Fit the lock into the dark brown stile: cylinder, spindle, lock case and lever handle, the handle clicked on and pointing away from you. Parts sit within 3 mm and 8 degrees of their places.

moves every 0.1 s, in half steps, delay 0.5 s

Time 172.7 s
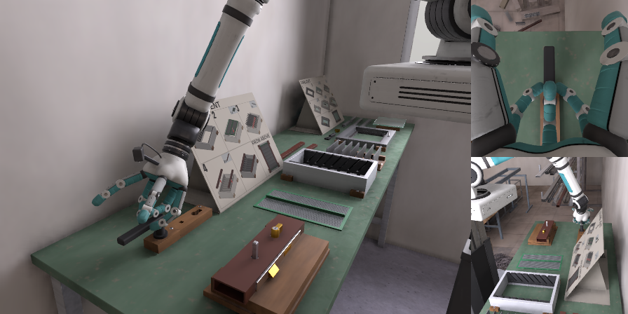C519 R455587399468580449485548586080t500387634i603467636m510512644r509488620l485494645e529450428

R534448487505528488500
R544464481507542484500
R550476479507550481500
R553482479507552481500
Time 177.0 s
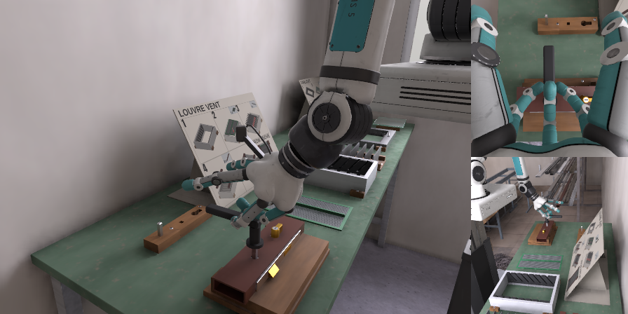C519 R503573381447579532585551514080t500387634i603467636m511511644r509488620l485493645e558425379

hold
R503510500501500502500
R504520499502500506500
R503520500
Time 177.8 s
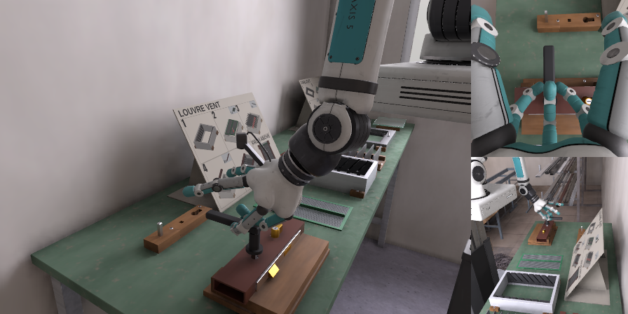C519 R503577381445577532583553514080t500387634i603467636m511511644r509488620l485493645e556429377

R501516502m490494494r494505508l509508494
R501516504r492508512
R501512504501500502500m490494494r492508512l509508494
R500506506
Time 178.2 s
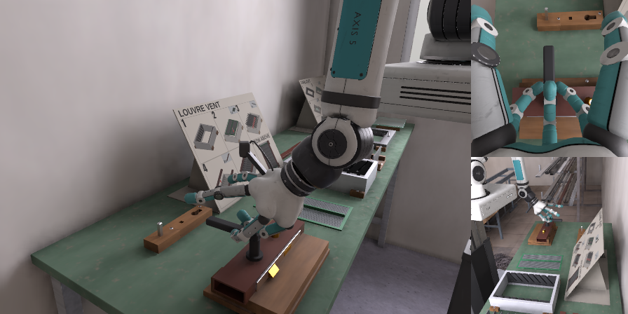C519 R504579381444576532583554515082t500387634i603467636m512510644r511485617l486492644e555432375

R500500506
R500494506
R498490504r499502501
R500490503m492491493r500502498
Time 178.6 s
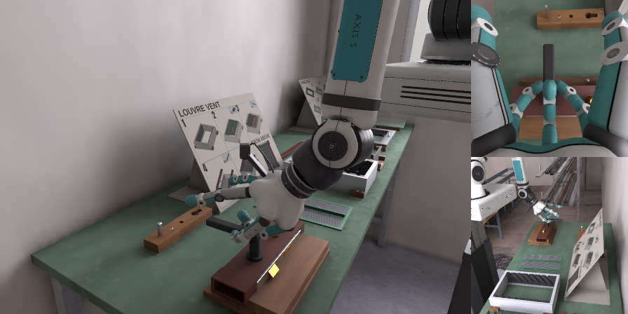C519 R504580381444577532583554515082t500387634i603467636m512509644r511484617l487491644e555432375

Rr502500495l512504493
Rr501499497
Rr500499500
Rm503504499l495498499
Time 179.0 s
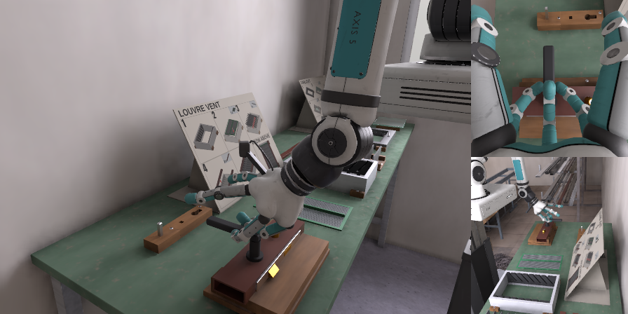C519 R503579381445577532583554515079t500387634i603467636m510512644r507489624l485494645e556431376

Rm505507499l492497499
hold
Rm505507499l492498499
Rm505508500l490497500
Rm507510502l488496502
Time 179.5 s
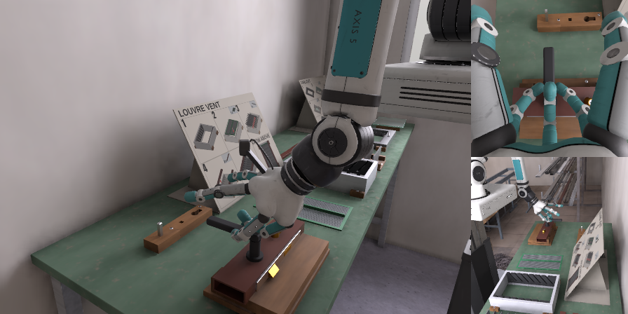C519 R503578381444576533583554515080t500387634i603467636m510513645r509488620l484495645e556431376

Rm508512503l486496503
Rm509513503l485495502
Rm509512502l487496501
Rm506509501
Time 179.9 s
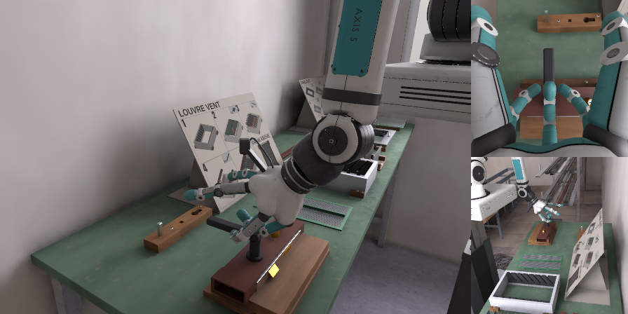C519 R503578381444576533583554515086t500387634i603467636m515520643r509488620l476492644e556431376

hold
hold
hold
R506476500
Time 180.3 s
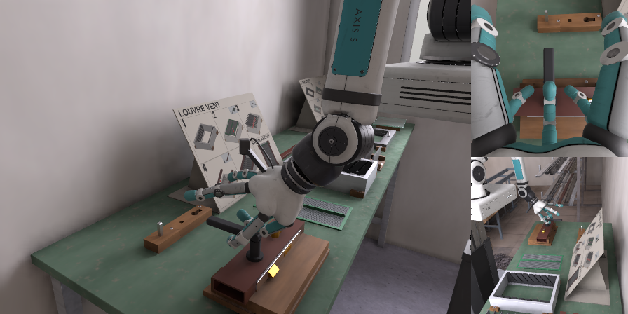C519 R503578381444576533583554515096t500387634i603467636m524533646r509488620l460487646e556431376

R513454494
R534444482502496499500
R557446468503494497500
R569452460503492497500
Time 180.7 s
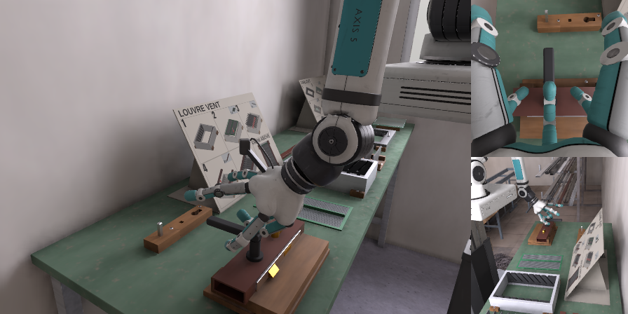C519 R504578381444576533583554515102t500387634i603467636m528539646r509488620l454485646e556431376

R569458460503492497500
R557468468502494499500
R540476477502496499500
R522488489
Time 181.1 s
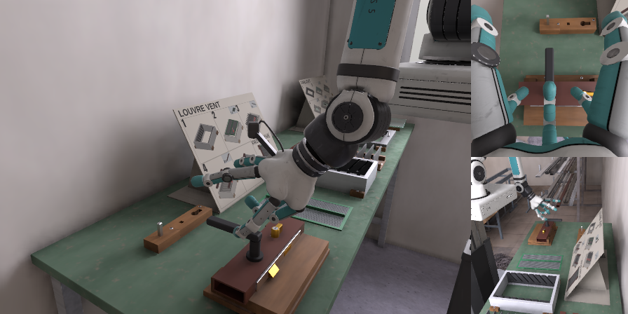C519 R510567377444576532583554518102t500387634i603467636m528539646r509488620l454485646e566421377

R506496498
hold
hold
hold
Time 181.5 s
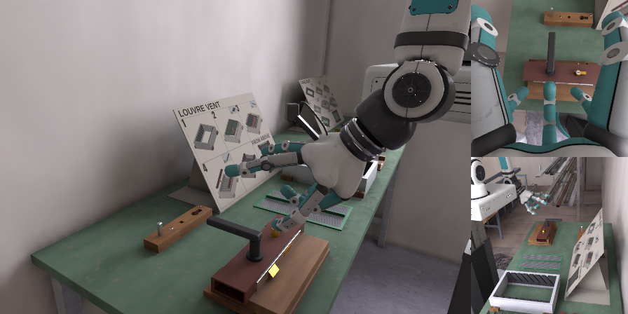C519 R523560369443576530582552523102t500387634i603467636m528539646r509488620l454485646e577415375

hold
hold
hold
hold
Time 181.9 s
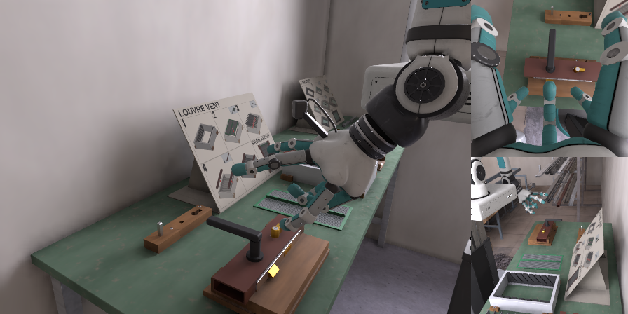C519 R524559369443576530582552523102t500387634i603467636m528539646r509488620l454485646e578414375

hold
hold
hold
hold
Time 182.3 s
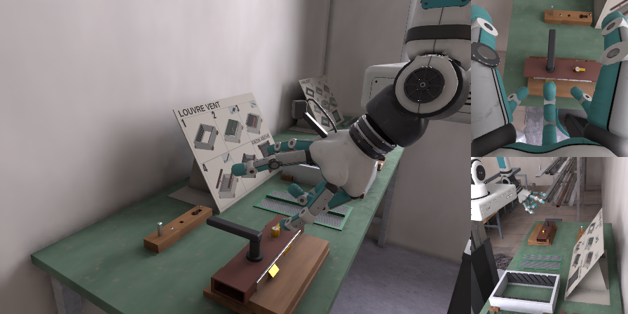C519 R524559369443576530582552523102t500387634i603467636m528539646r509488620l454485646e578414375

hold
hold
hold
hold
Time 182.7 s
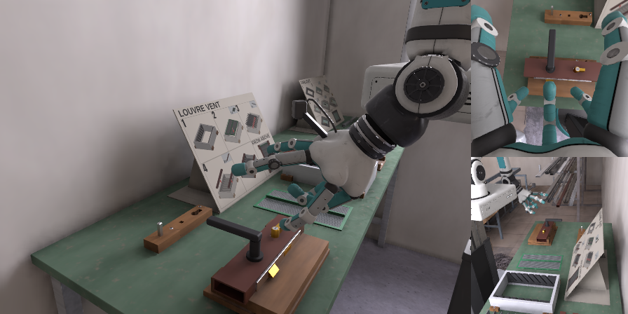C519 R524559369443576530582552523102t500387634i603467636m528539646r509488620l454485646e578414375

done
